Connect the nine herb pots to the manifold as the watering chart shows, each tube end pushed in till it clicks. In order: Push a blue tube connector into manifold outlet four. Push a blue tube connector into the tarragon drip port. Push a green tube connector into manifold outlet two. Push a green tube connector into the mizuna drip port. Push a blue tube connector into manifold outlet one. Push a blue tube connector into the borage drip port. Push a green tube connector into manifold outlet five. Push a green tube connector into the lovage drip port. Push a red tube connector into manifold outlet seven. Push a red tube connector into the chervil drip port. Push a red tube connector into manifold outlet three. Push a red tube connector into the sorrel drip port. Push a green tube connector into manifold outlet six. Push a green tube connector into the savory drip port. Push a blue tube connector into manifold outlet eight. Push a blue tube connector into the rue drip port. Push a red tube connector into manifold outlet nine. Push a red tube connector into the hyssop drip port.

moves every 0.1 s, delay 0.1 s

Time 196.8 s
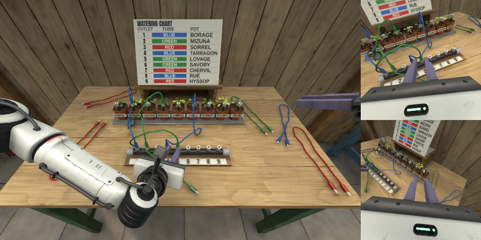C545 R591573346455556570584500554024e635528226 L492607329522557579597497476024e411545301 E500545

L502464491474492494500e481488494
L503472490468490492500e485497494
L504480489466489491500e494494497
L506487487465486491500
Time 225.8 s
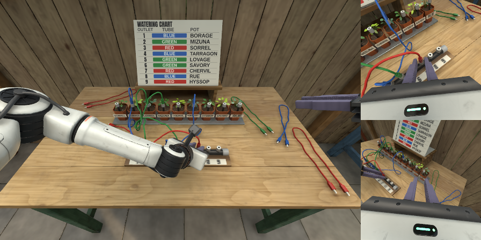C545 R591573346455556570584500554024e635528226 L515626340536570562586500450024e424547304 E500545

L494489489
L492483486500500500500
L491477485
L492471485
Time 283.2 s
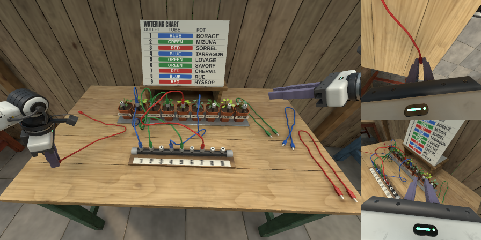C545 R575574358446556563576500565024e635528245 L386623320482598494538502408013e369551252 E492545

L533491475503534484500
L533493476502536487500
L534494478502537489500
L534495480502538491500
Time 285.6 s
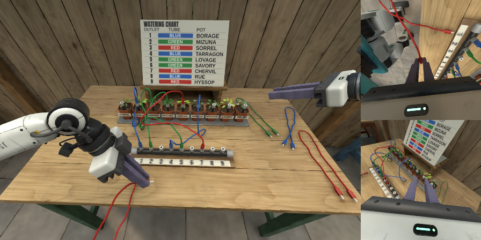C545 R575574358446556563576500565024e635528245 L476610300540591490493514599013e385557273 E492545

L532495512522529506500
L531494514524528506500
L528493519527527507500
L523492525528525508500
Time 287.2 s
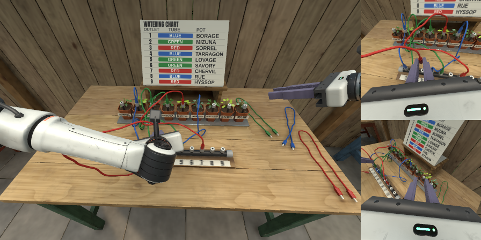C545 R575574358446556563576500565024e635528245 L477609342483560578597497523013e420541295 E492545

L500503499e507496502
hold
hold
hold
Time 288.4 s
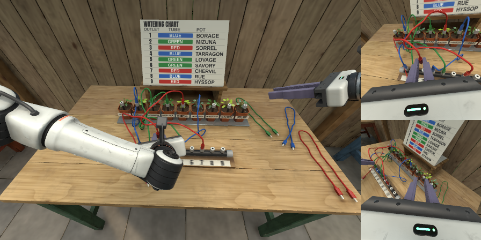C545 R575573358446556563576500565024e635528245 L477609342481559579597500523013e421539296 E492545

hold
hold
hold
hold
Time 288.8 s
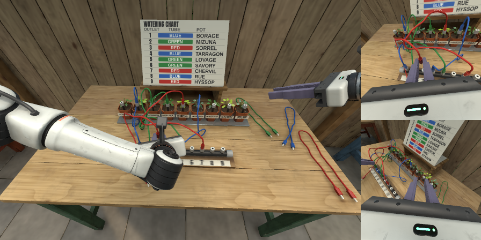C545 R575573358446556563576500565024e635528245 L477609342481559579597500523013e421539296 E492545

hold
L501508501
L503516501501500501500
L503520501
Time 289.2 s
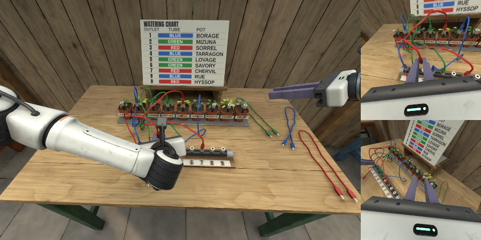C545 R575573358446556563576500565024e635528245 L478611342481559579597500523013e423542296 E492545

L502520500
L500518500500501500500
L500514500
L500512500
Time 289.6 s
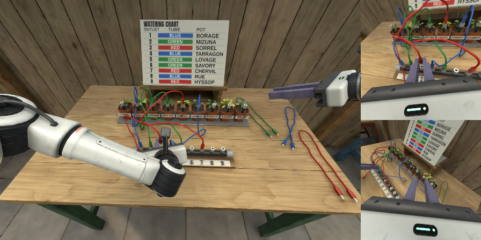C545 R575573358446556563576500565024e635528245 L478619342481558579597500523013e425546296 E492545

L501510500
L500509500
L500509499
L500511500
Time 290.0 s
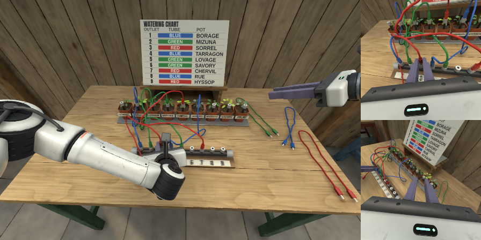C545 R575573358446556563576500565024e635528245 L478624342481557580597501523013e426549296 E492545

L501512501
L501512501
L501511501
hold
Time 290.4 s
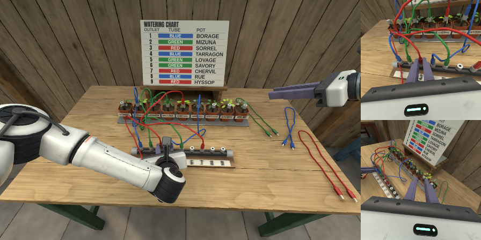C545 R575573358446556563576500565024e635528245 L478626342481556580597501523013e427551296 E492545

hold
L500505501
L501502501
L501501501
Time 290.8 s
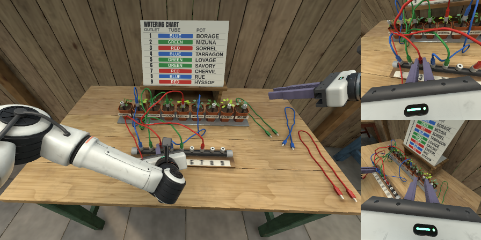C545 R575573358446556563576500565024e635528245 L478626342481557580597500523013e426550296 E492545

hold
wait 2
L500500500500500500500
hold
hold
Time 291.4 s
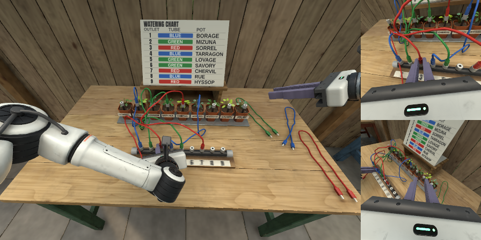C545 R575573358446556563576500565024e635528245 L478626342481558580597501523013e426550296 E492545

hold
L500500500500500500515
L500500500500500500511
hold
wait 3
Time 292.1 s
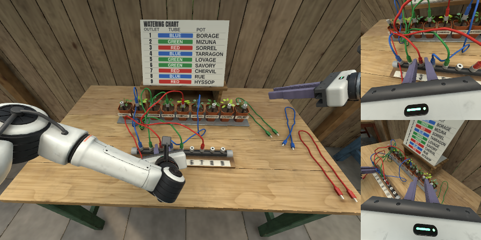C545 R575573358446556563576500565024e635528245 L478626342481558580597501523024e426550295 E492545

L501499499
L502496494499500499500
L503491488
L504486484
L505482481e507483504
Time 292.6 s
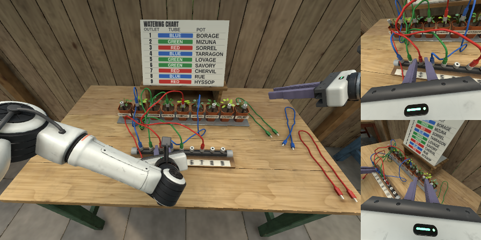C545 R575573358446556563576500565024e635528245 L479622337482558579597500523024e426548296 E492545

L505475481e515471505
L503468484499500500500e510463504
L501460489497499499500
L497456493491499496500
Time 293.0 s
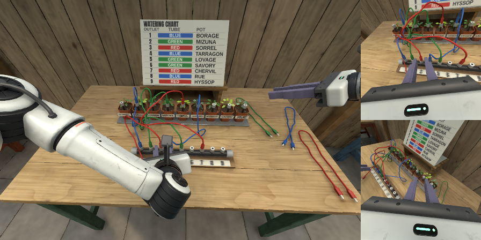C545 R575573358446556563576500565024e635528245 L481608330482560578597499523024e429534297 E492545

L491457494482498492500
L486463494474497489500
L484476494470496487500e446493480
L482490495467495486500e453508481
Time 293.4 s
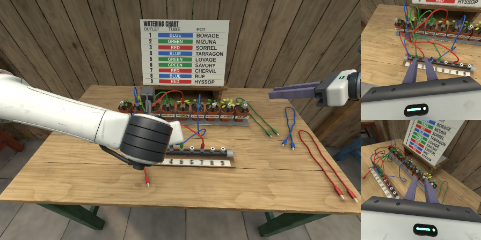C545 R575573358446556563576500565024e635528245 L476592327490585552596494528024e408523290 E492545

L479505497466495486500e464516484
L479515498467495487500
L480525497467495488500
L482533496468495489538
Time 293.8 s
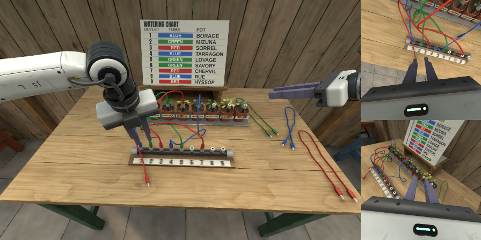C545 R575573358446556563576500565024e635528245 L465600326509600497591493541024e397532286 E492545

L485541495471496491500
L489547495475496493500
L493550494480497495500
L496546494486498496500
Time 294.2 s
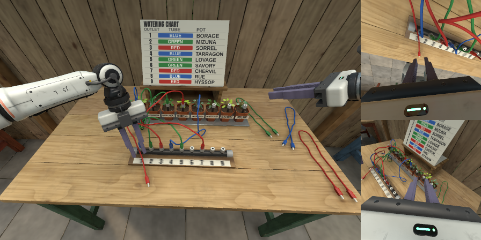C545 R575573358446556563576500565024e635528245 L462618323520592465589499546041e403547288 E492545

L498536496
L499525498499500500500
L500514499
L501506500
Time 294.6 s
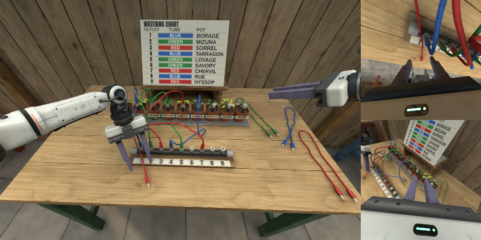C545 R575573358446556563576500565024e635528245 L461630322522589459588500547062e406554288 E492545

L500502500
hold
hold
hold
L504504493507503504465
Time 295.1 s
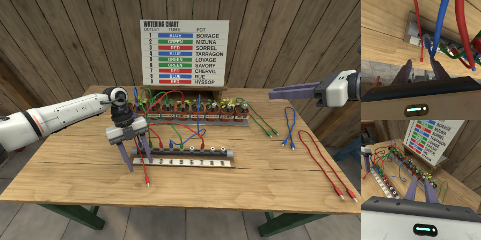C545 R575573358446556563576500565024e635528245 L461630322522589460588500547062e406554288 E492545

L508509486514506507500
L510512484515506507500
L509514485513506506500
L506514489508504503500
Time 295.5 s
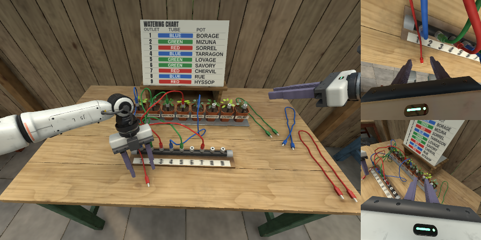C545 R575573358446556563576500565024e635528245 L465635316509597478592500539041e401552286 E492545

L504513493503501501500
L502512496
L501510498
hold
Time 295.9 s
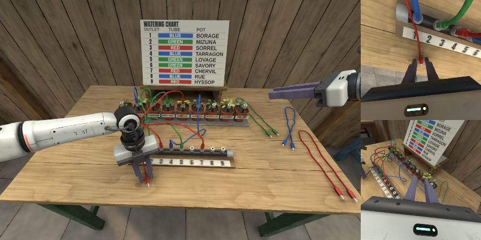C545 R575573358446556563576500565024e635528245 L466640313508598480593500538027e401555285 E492545

hold
L500500501
L500500501500500500473
hold
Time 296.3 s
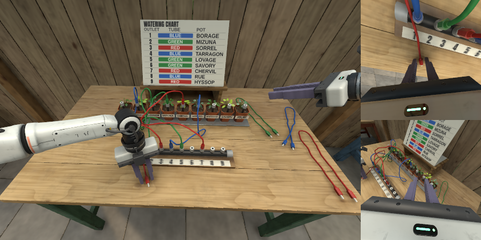C545 R575573358446556563576500565024e635528245 L466641314508598480593500538027e401555285 E492545

hold
hold
hold
hold
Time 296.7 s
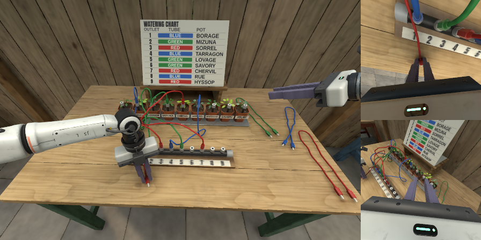C545 R575573358446556563576500565024e635528245 L466641314508598480593500538013e401555285 E492545

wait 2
L500491500
L500480500
L500464500e495480502
L500450501501501500500e492472501
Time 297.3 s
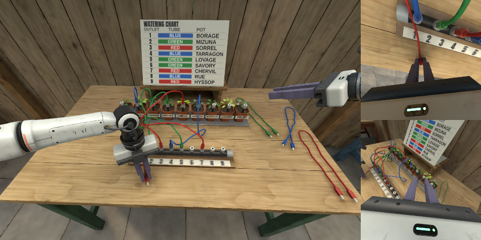C545 R575573358446556563576500565024e635528245 L466635313508598481593500538013e400550286 E492545

L497441505504503499500
L495439510508504498500
L491442519514506497500
L487446528518509496500
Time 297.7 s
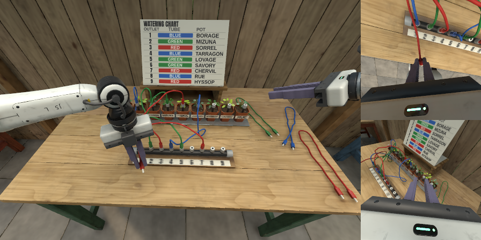C545 R575573358446556563576500565024e635528245 L464609317510599491594494533013e393537283 E492545

L482454538521510496500
L478464546524511497500
L475475552526511498500
L474482556528511499500e480501480
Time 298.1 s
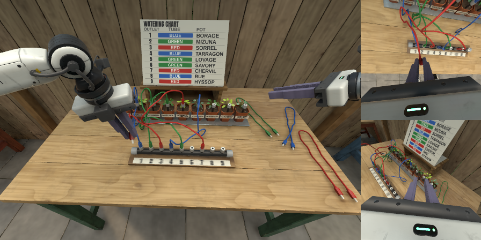C545 R575573358446556563576500565024e635528245 L456590335516596522597481513013e384532275 E492545

L473489558528511500500e481507480
L473493558529510501500e484513482
Re500504500 L473495558529509502500e487515484
L472494558528508503500
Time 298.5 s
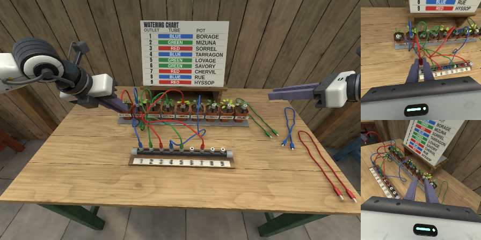C545 R575574358446556563576500565024e635528245 L444585360522580556598481489013e377536267 E492545

L472494558526507504500
L473497558524506504500
L475504554521505503500
L478513547517503503500
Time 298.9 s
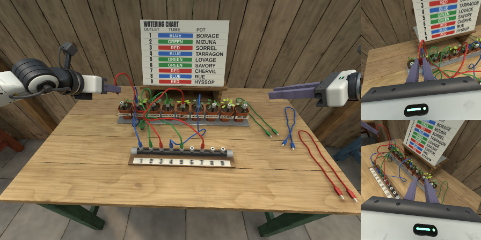C545 R575573358446556563576500565024e635528245 L431584388526553580596495472013e378543268 E492545

L485521530511501502500
L494524513
L499518504
L500510501500500500500
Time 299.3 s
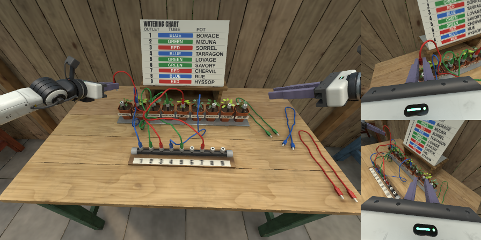C545 R575573358446556563576500565024e635528245 L427591396526546585596500471013e381549270 E492545

hold
L500502500
hold
hold
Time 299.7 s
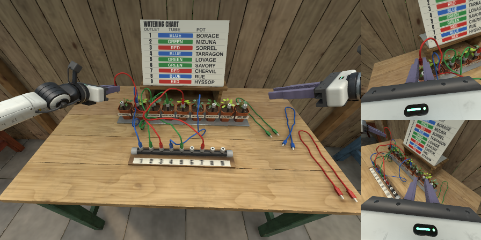C545 R575573358446556563576500565024e635528245 L427593396526546585596500471013e381549270 E492545

L501508500
L501516500
L500521500
L500520500
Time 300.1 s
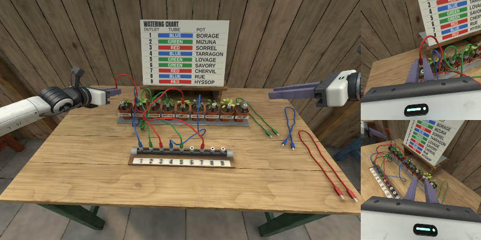C545 R575573358446556563576500565024e635528245 L427598396526546585596500471013e382552270 E492545

L501518500
L500514500
L500510500
L500507500
